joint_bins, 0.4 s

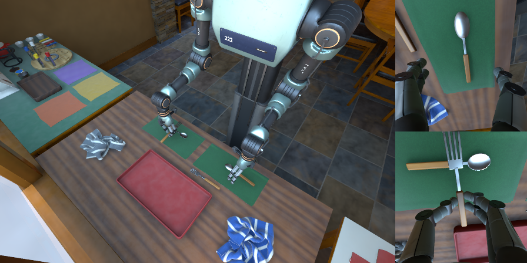R joints -12 7 95 11 -83 -91, 342 -263 848, 0 7 -100, -1 100 7, 10, tips 0 -14 146, 12 12 147, -12 14 147. L joints -19 -10 101 -9 -82 -18, 302 189 851, 0 0 -100, -96 27 0, 126, tips 0 72 145, 12 -72 146, -12 -71 147. Torso joints 920. Base. Camera 779 292 1724, -49 -39 -78, -62 78 0

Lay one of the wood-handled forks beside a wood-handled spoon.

117 134 136 133 135 188 0 128 128 128 128 128 128 128 128 128 128 128 128 128 128 128 255 128 128 128 128 128 128 128 128 128 128 128 128 128
